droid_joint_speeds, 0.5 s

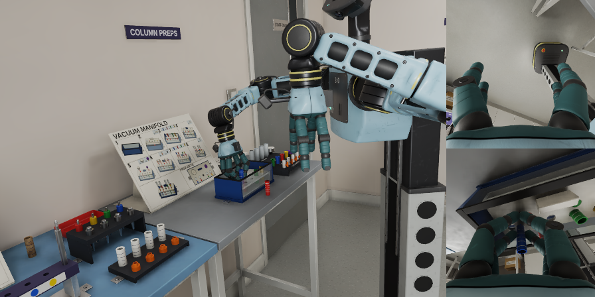R joints 87 30 -99 91 -79 77 17, 447 -69 68, -19 14 -97, -74 -67 5, 0, tips 19 -8 130, 19 5 130, -19 14 131, -19 -14 131. L joints 110 104 -81 127 -76 115 -65, 291 418 265, 0 0 -100, 0 -100 0, 112, tips 19 66 131, 19 -66 131, -19 -66 131, -19 66 131. Torso joints 731. Base. Camera 416 1080 451, 6 -97 -23, -99 -4 -9

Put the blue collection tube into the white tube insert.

[0.00, 0.05, -0.01, 0.09, -0.03, -0.07, 0.22, 1.00, 0.000, 0.000, 0.000, 0.000, 0.000, 0.000, 0.000, 0.000, 0.000, 0.000, 0.000, 0.000, 0.00, 0.00, 0.00, 0.00, 0.00, 0.00, 0.00, 0.00, 0.000, 0.000, 0.000, 0.000, 0.000, 0.000, 0.000, 0.000, 0.000, 0.000, 0.000, 0.000, 0.000, 0.000, 0.000, 0.000]
